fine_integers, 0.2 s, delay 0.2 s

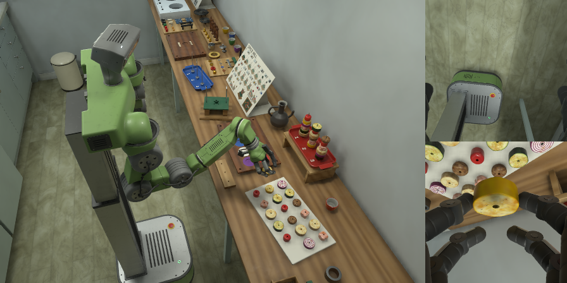R 590 -214 1079, 48 -32 -81, 55 84 0, 37, tips 19 -26 147, 18 27 147, -18 18 145, -18 -19 145. L 95 750 1008, 0 0 -100, 100 10 0, 126, tips 18 74 147, 18 -74 147, -18 -74 147, -18 74 147. Base. Camera 95 -991 2141, 20 67 -71, 96 -29 0
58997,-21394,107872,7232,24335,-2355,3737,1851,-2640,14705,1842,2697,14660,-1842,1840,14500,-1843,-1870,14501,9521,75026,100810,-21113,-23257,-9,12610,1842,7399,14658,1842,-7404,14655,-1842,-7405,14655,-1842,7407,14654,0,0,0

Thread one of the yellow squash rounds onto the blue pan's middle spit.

58464,-13592,111814,5713,24740,-1752,2269,1853,-2015,14568,1842,1817,14471,-1842,1809,14490,-1842,-1839,14490,9541,74996,100824,-21114,-23256,-10,12610,1842,7401,14657,1842,-7409,14653,-1842,-7409,14653,-1842,7409,14653,1,12,0
